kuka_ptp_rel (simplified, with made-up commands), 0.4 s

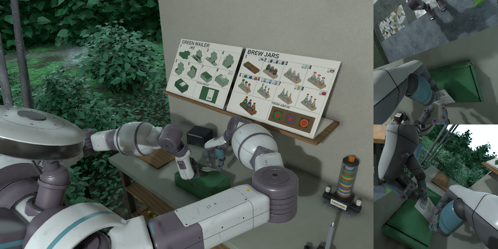R joints 122 31 -96 77 119 -58 -50, 824 -16 123, -1 0 -100, 5 100 0, 12, tips 22 35 153, 23 81 155, 9 54 93. L joints 103 35 -72 113 61 -81 -92, 750 17 132, 85 -4 -53, 50 38 78, 0, tips 22 -51 153, 25 -66 155, 9 -56 78. Torso joints 382. Camera -79 -652 918, 67 58 -46, 63 -77 -7

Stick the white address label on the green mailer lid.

R: PTP_REL {A1 -0.93, A2 -1.93, A3 -1.16, A4 -0.88, A5 -0.35, A6 2.11, A7 0.16}
R: GRIP(12.1)
L: PTP_REL {A1 -1.37, A2 0.55, A3 -0.75, A4 1.53, A5 -1.72, A6 0.55, A7 1.09}
L: GRIP(0.5)
SET_torso({t1 -1.2})
